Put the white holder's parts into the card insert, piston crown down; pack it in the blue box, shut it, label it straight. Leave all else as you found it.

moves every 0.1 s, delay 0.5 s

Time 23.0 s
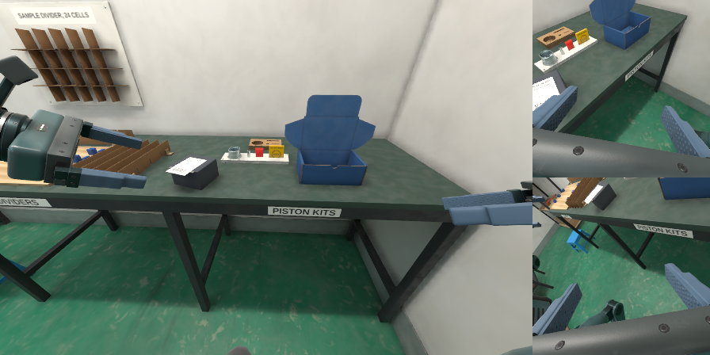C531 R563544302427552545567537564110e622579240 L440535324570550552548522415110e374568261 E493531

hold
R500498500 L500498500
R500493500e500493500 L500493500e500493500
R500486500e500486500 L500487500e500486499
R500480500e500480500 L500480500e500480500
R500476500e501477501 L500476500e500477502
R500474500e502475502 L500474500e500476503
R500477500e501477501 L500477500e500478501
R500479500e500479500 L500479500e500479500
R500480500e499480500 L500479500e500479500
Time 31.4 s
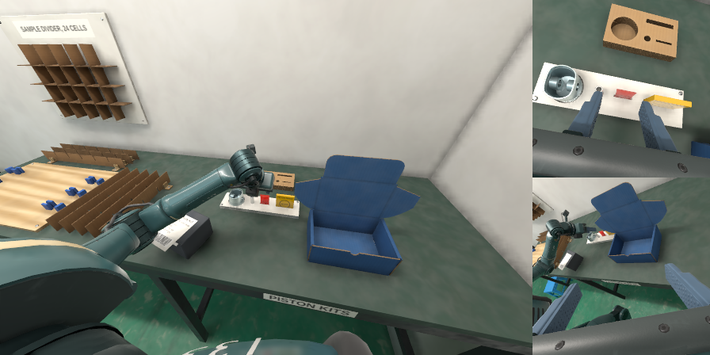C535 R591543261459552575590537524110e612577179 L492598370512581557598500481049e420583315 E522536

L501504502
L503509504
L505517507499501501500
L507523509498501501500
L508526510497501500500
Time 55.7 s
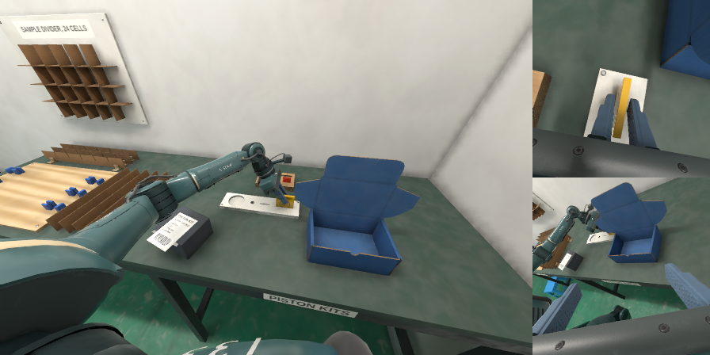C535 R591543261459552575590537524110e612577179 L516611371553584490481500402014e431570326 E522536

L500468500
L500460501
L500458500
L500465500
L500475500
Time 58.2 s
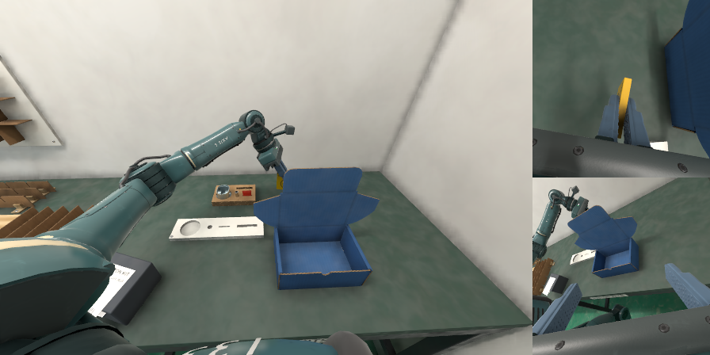C535 R591543261459551575590537524110e612577179 L516587372553584490481500402009e432559329 E522536

L491502506
L481504512500497500500
L472507518500495500500
L464511523500494500500
L460512526500494501500
L458512527500493501500
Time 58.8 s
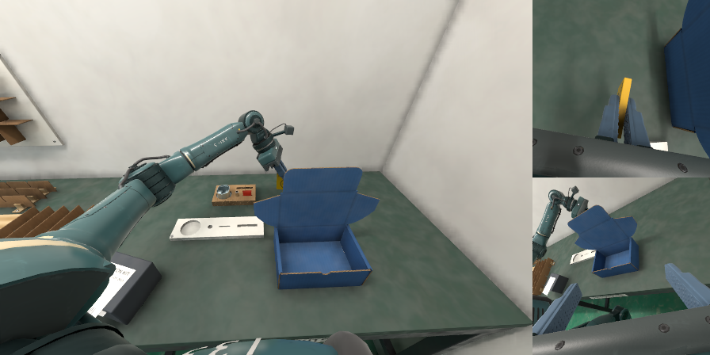C535 R591543261459552575590537524110e612577179 L515587372554584490482500402009e431560329 E522536

L458511527500493500500
L458512527500493500500
L460512525500494500500
L467515521500495501500
L477517515500496501500
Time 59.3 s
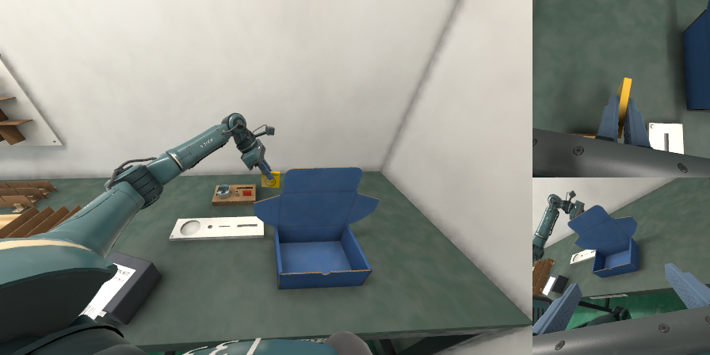C535 R591543261459552575590537524110e612577179 L500592382554584494490500401009e424560327 E522536

L489517508
L496513503
L499507500
hold
L500500500
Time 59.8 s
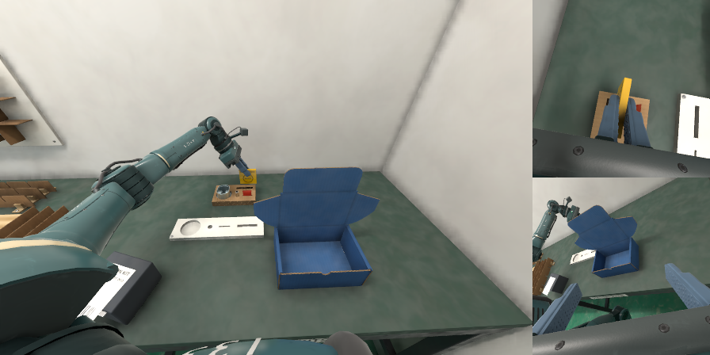C535 R591543261459552575590537524110e612577179 L479598395554584500501499400009e420560326 E522536

hold
hold
L500501500501499500500
L500503500
L499505500
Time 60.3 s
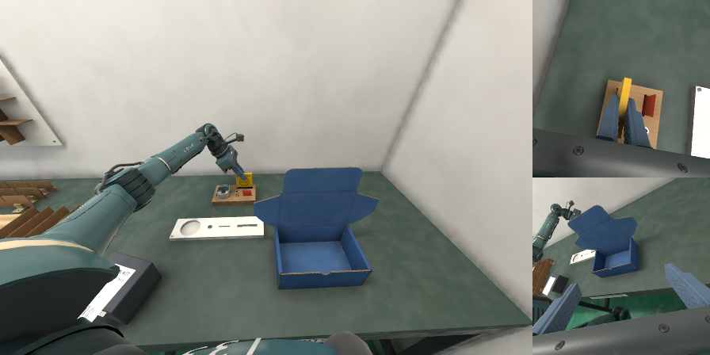C535 R591543261459552575590537524110e612577179 L476604397554584501503499400009e420561326 E522536

L500505501
L500505500
L500505500
L500506500
L500505500
L500505500
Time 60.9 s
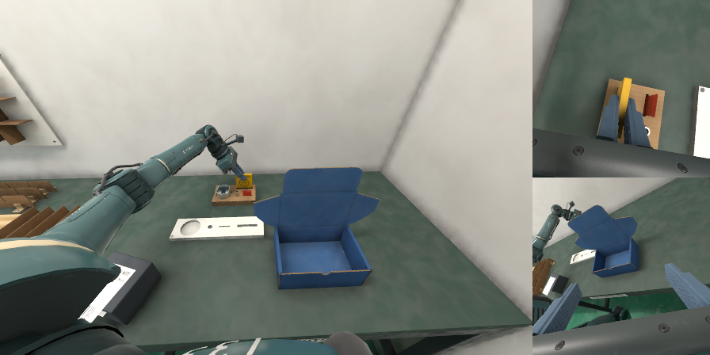C535 R591543261459552575590537524110e612577179 L476605397554584502504500400009e420562325 E522536

L500505500
L500505500
L500505500
L500505500
L500504500
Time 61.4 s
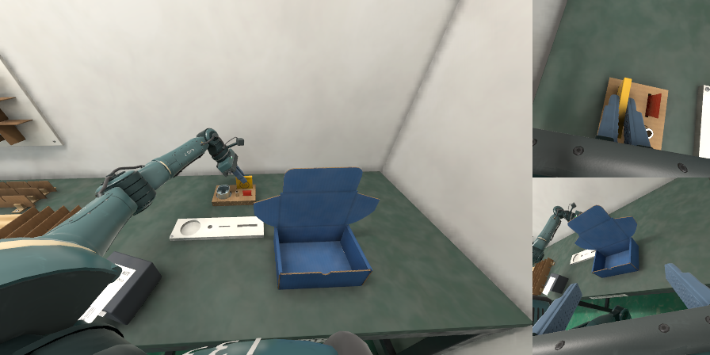C535 R591543261459552575590537524110e612577179 L476608397554584502504500400009e420563325 E522536

L500502500
hold
hold
L500500500500500500540
L500499500500500500540
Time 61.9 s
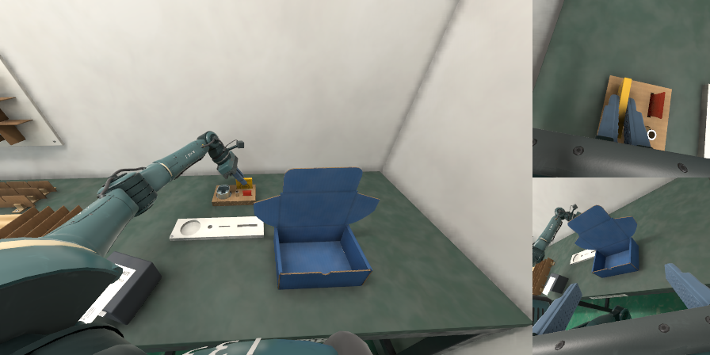C535 R591543261459552575590537524110e612577179 L476611397554584502504500400009e421564325 E522536

L500498500500500500540
L500498500500500500540
L500498500500500500540
L500497500500500500540
L500492500500500500540
L500487500500500500540
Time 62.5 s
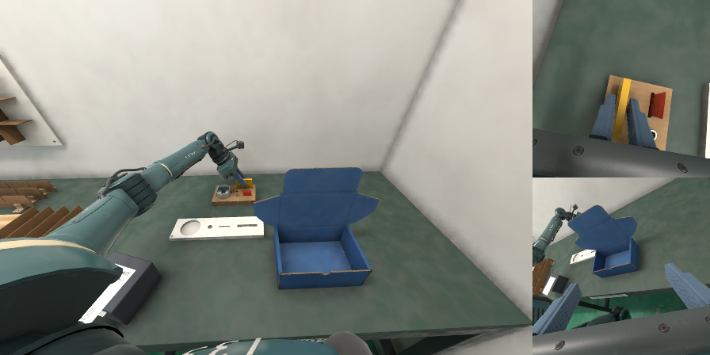C535 R591543261459552575590537524110e612577179 L476611397554584502504500400022e421564325 E522536

L498483499500500502540
L494485497499500507539
L487498493499500515500
L482511490499500522500
L478519488499500525500
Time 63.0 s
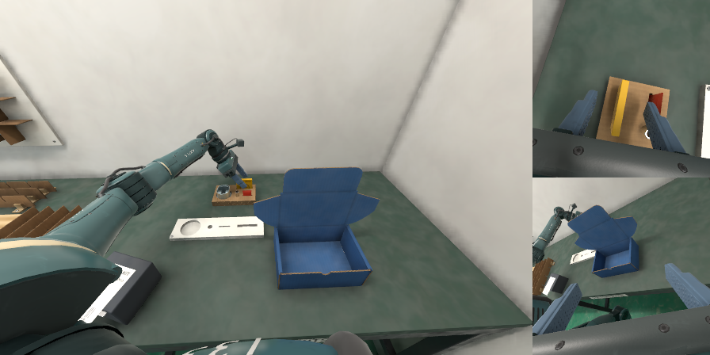C535 R591543261459552575590537524110e612577179 L476608397554584502504500400067e421563325 E522536

L478519488499500525500
L481516490499500522500
L486512492499500518500
L491510495499500511500
L496509497500500505500
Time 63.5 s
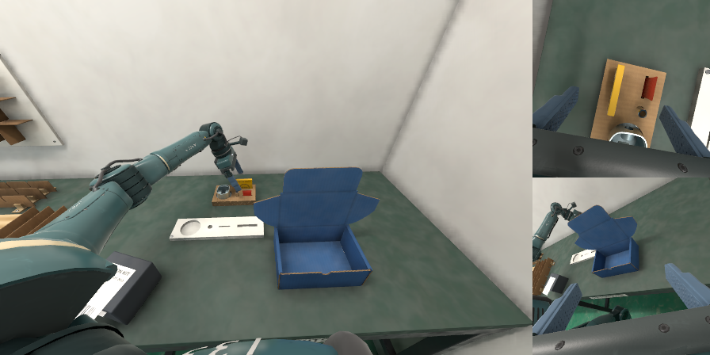C535 R591543261459552575590537524110e612577179 L470607394532595501504500400110e419559326 E522536

L498506499500500502500
hold
hold
hold
hold
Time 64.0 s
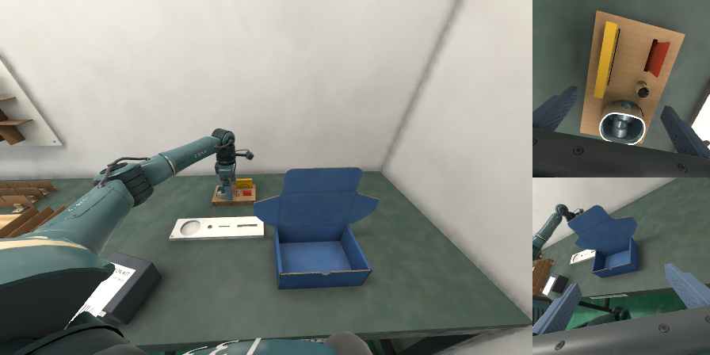C535 R591543261459552575590537524110e612577179 L462614390501600500504500400110e420558326 E522536

L500504500
L500509500500501500500
L500512499
L500511499
hold
L500502500
hold
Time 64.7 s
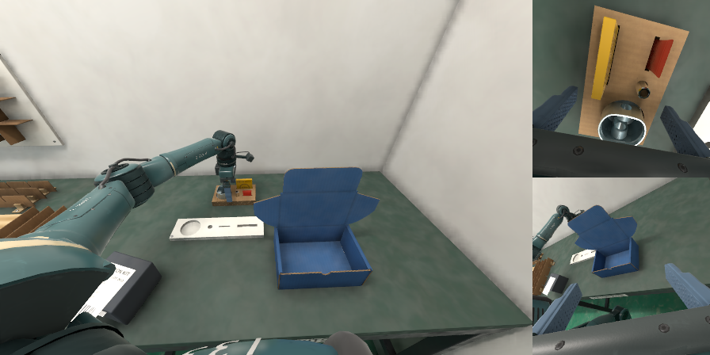C535 R591543261459552575590537524110e612577179 L462616390500600500504500400110e421559326 E522536

hold
L500500500500500500487
hold
hold
hold
L500497500
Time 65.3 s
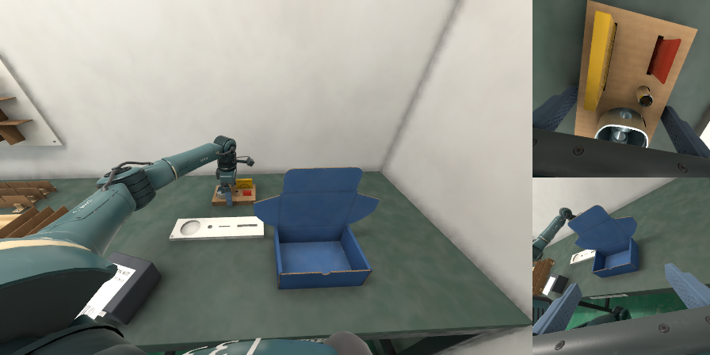C535 R591543261459552575590537524110e612577179 L462620390500600500503500400110e421560326 E522536

L500492500500500500494
L501483499
L504473497
L510466492
L517463486
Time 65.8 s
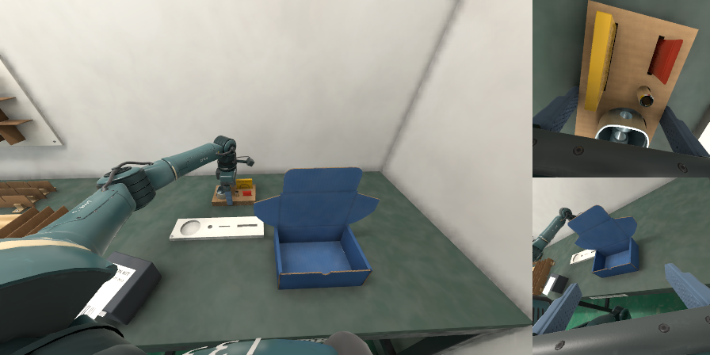C535 R591543261459552575590537524110e612577179 L462620390500600500503500400102e421560326 E522536

L522467480
L524474478
L521483481
L515489487
L508494493
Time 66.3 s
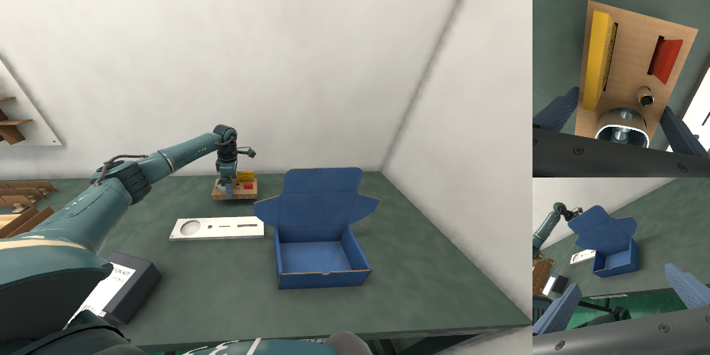C535 R591543261459552575590537524110e612577179 L465608387500600500503500400102e420557326 E522536

hold
hold
hold
B496498505
B487491518
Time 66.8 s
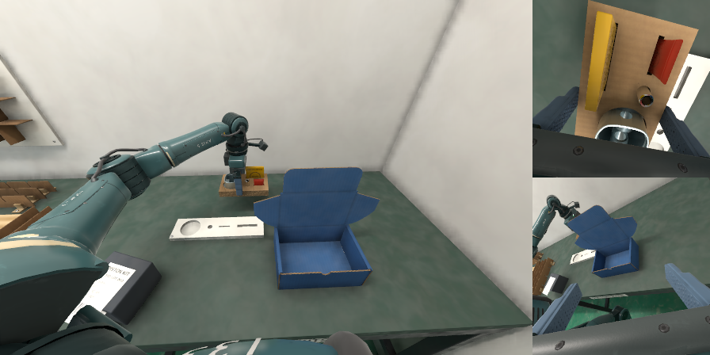C535 R591543261459552575590537524110e612577179 L474598378500600500503500400102e420554327 E522536

B475482536
B465474551
B460469560
B459469561
B464473554
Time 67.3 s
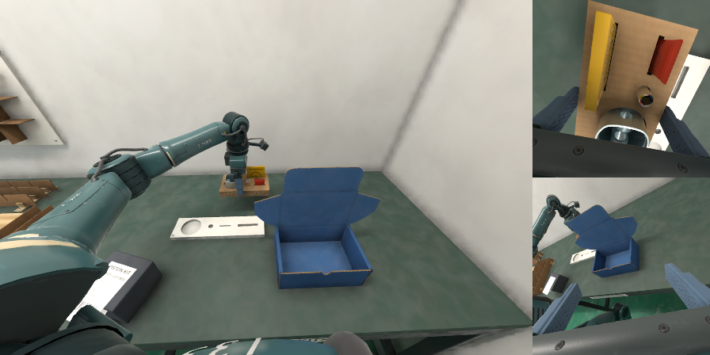C535 R591543261459552575590537524110e611577178 L475598378500600500503500400102e420553328 E522536

B473480540
B486489522
hold
hold
hold
